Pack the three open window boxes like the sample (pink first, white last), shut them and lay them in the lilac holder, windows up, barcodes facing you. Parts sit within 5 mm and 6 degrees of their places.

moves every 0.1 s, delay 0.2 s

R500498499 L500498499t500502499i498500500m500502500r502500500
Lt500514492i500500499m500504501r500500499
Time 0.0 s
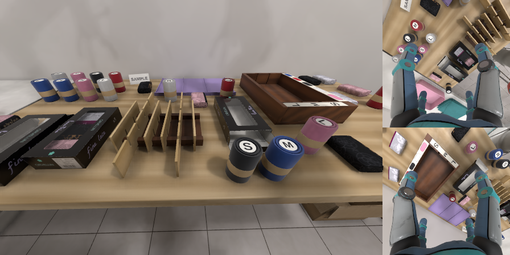C539 R562477338500600499400500503126t500427623i572500623m500572623r428500623e604435280 L429478337500600500600500497126t500573623i573500623m500427623r427500623e386435280

Lt500522485i499500499m500515504r501500499
L500499499t500521485i498500499m500516504r502500499
Lt500514488i496500500m500516503r504500500
R500499499 Lt500506494i495500500m500516502r505500500
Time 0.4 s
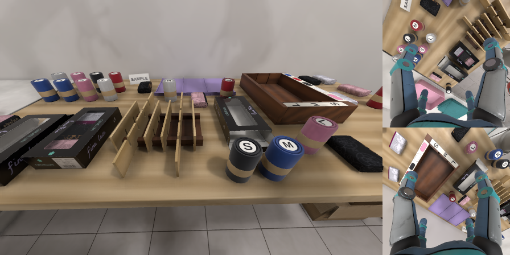C539 R562477338500600499400500503126t500427623i572500623m500572623r428500623e604435280 L429478337500600500600500497126t500589614i571500623m500435625r429500623e386435280

Li494500501m500516501r506500501
Lm500516500
Lm500516499
Li498500500m500515498r502500500
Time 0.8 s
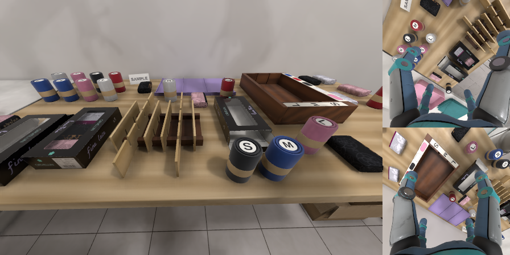C539 R562477338500600499400500503126t500427623i572500623m500572623r428500623e604435280 L429478337499600500600500497126t500597606i565500623m500454628r435500623e386435280

Lm500515498
Lm500512497
Lm500509497
hold
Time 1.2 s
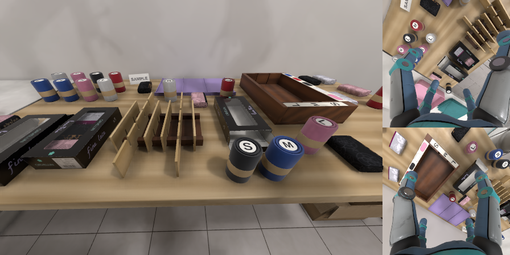C539 R562477338500600499400500503126t500427623i572500623m500572623r428500623e604435280 L429478337499600500600501497112t500597606i563500623m500471626r437500623e386435280

hold
hold
L500497498
hold
hold
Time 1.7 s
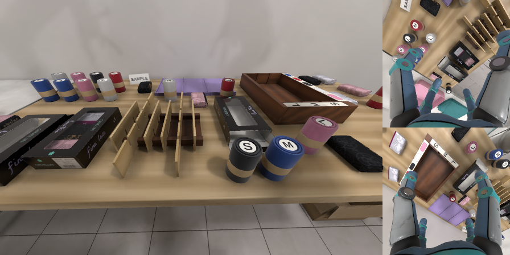C539 R562477338500600499400500503126t500427623i572500623m500572623r428500623e604435280 L429478337499600500600501497105t500597606i563500623m500478623r437500623e386435280

hold
Rt500499500i501500500m500501500r499500500
Rt500493497i507500497m500507497r493500497
Rt500482490i518500490m500518490r482500490
Rt500474481i527500481m500527481r473500481
Rt500475479i526500478m500526478r474500478
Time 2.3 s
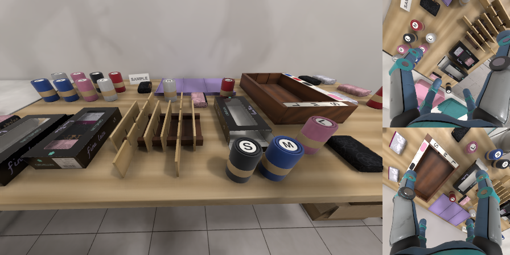C539 R562477338500600499400500503126t500426623i574500623m500574623r426500623e604435280 L429478337499600500600501497105t500597606i563500623m500478623r437500623e386435280

hold
hold
hold
Ri504500495m500504495r496500495
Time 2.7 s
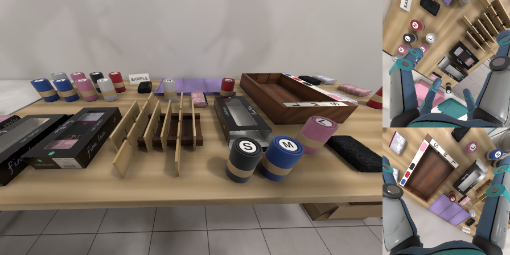C539 R562477338500600499400500503126t500396600i601500604m500601604r399500604e604435280 L429478337499600500600500497105t500597606i563500623m500478623r437500623e386435280

B500500499
B500500490
B500500474
R501498498 B499500457
R502498498 L502498499 B499498446
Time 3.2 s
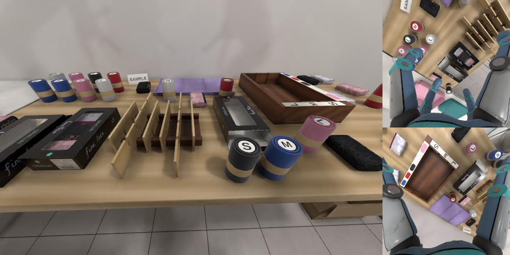C539 R562477338500600499400500503126t500395599i602500602m500602602r398500602e604435280 L429478337500600500600500497105t500597606i563500623m500478623r437500623e386435279

B499496438
R501500500 L501499501 B499494434
B499492433
B500489440
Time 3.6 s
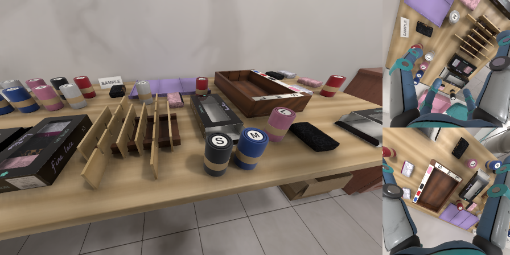C538 R562477338500600499400500503126t500395599i602500602m500602602r398500602e604435280 L429478337500600500600500497105t500597606i563500623m500478623r437500623e386435280

B500487451
R499499501 B500485465
B501483478
R499497498 L499498497
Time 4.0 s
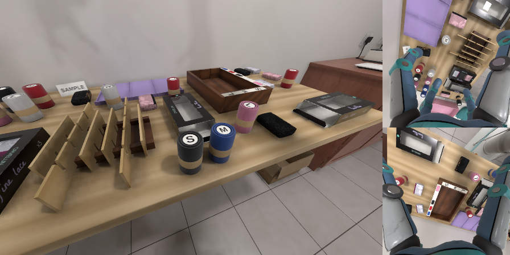C539 R562477338500600499400500503126t500395599i602500602m500602602r398500602e603435281 L429478337499600499600501497105t500597606i563500623m500478623r437500623e386435279

hold
hold
R507506500500502500500t500502503i499500501m500499501r501500501 B500500500
R517515501500503500500t500511510i491500508m500491508r509500508
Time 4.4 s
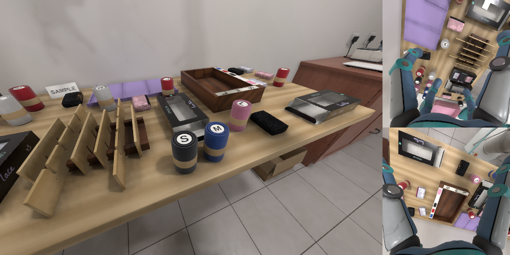C539 R562477338500600499400500503126t500395599i602500602m500602602r398500602e604435280 L429478337499600500600501497105t500597606i563500623m500478623r437500623e386435280

R527524501500505500500t500512509i491500507m500491507r509500507
R529531505500506500500t500511509i494500505m500494505r506500505 L499498499
R532535507500507500500t500509507i499500500m500499500r501500500 L498500500
R534534505501507500500t500508506i502500497m500502497r498500497 L499499498
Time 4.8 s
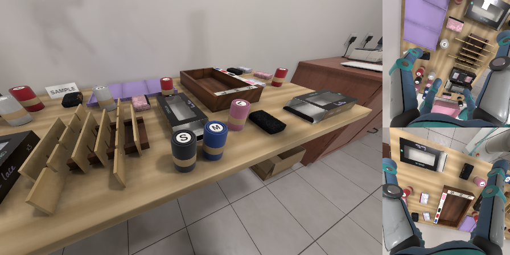C538 R570485339500600499400500509126t500406608i593500612m500593612r407500612e608438279 L429477337499600500600500497105t500597606i563500623m500478623r437500623e386435280

R536534504501507499500t500507505i514500486m500514486r486500486e514513494
R535535504500507499500t500505503i511500490m500511490r489500490
R535535504500507500500t500511506i501500500m500501500r499500500
R537535504500507500500t500502501i501500499m500501499r499500499
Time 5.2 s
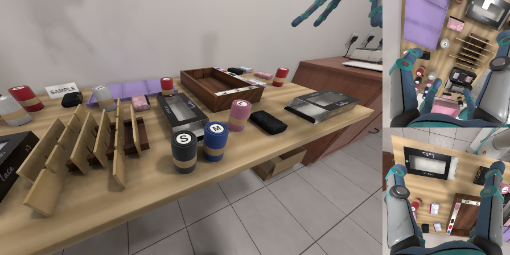C539 R585501342500600500402500519126t500415615i595500610m500595610r405500610e615446276 L429478336499600500600501497105t500597606i563500623m500478623r437500623e386435279

R537534503501507500500i492500505m500492505r508500505 L501498499
R534535503501507500500i492500504m500492504r508500504 L501498500
R529536502500506499500t500498499i491500505m500491505r509500505
R522537502500504499500t500501501i499500501m500499501r501500501 L501499500
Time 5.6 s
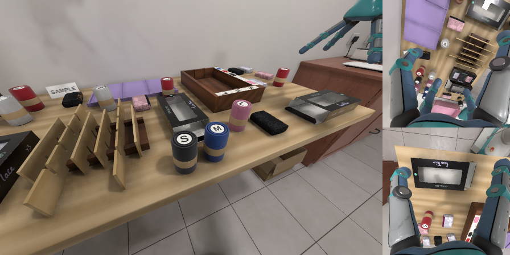C539 R601517344500600500405500530126t500418617i594500610m500594610r406500610e620453275 L429478336500600500600500497105t500597606i563500623m500478623r437500623e386435279

R512531501500503500500t500512506i485500508m500485508r515500508
R505522500t500499500i496500503m500496503r504500503e498510502
R501510499501500500500t500499499i496500502m500496502r504500502
Rt500493496i502500499m500502499r498500499
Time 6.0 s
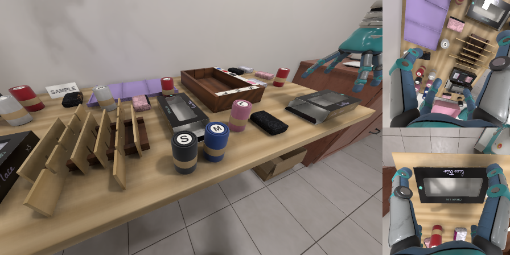C539 R609532345500600499407500536126t500423620i584500616m500584616r416500616e620462275 L429478337499600500600501497105t500597606i563500623m500478623r437500623e386435280

R500498499t500497498i501500500m500501500r499500500
hold
R500500498
R503506495
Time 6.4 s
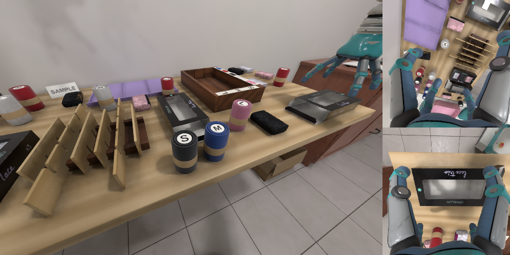C539 R609534345500600500406500535126t500417617i584500617m500584617r416500617e620463275 L429477337499600500600501497105t500597606i563500623m500478623r437500623e386435280

R507513492500501499500
R506518493
R502520497
R500518499
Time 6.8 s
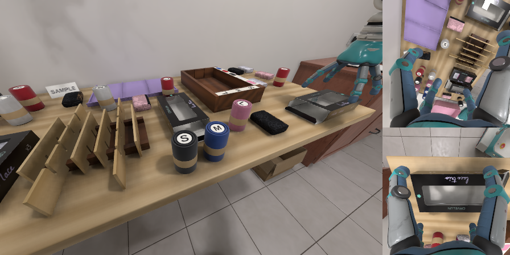C539 R611538343501600500407501536126t500417617i583500617m500583617r417500617e622464274 L429477337499600500600501497105t500597606i563500623m500478623r437500623e386435280

R500514500
R500507499
hold
R500498499
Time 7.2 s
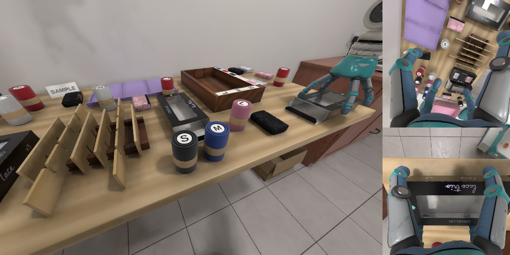C539 R611546343501600500407501536126t500417617i583500617m500583617r417500617e621469275 L429477337499600500600501497105t500597606i563500623m500478623r437500623e386435280

hold
hold
hold
R500498499
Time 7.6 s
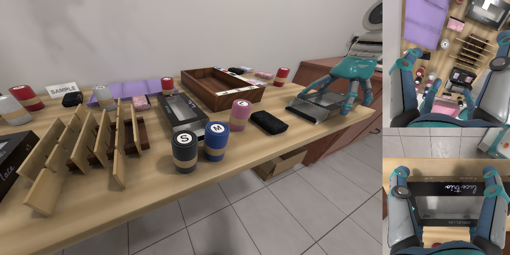C539 R611546343501600500407501536126t500417617i583500617m500583617r417500617e621469275 L429477337499600500600501497105t500597606i563500623m500478623r437500623e387435280

R500497499
hold
hold
hold
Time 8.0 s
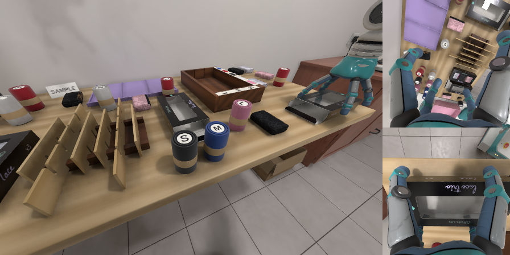C539 R611546343501600500407501536126t500417617i583500617m500583617r417500617e621469275 L429477337499600500600501497105t500597606i563500623m500478623r437500623e386435280

Rt500508505i490500505m500490505r510500505
Rt500512506i487500506m500487506r513500506
Ri488500505m500488505r512500505
Rt500505502i502500499m500502499r500500501
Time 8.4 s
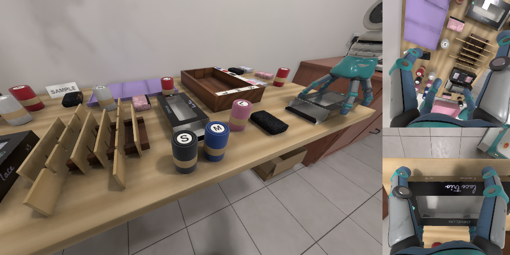C539 R611546343501600500407501536126t500418618i582500618m500582618r418500618e621469275 L429477337499600500600501497105t500597606i563500623m500478623r437500623e387435280

Rt500501501i494500503m500494503r506500503
Rt500507503i483500506m500483506r517500506
Rt500513504i473500507m500473507r527500507
Rt500514504i476500506m500476506r524500506
Rr521500505
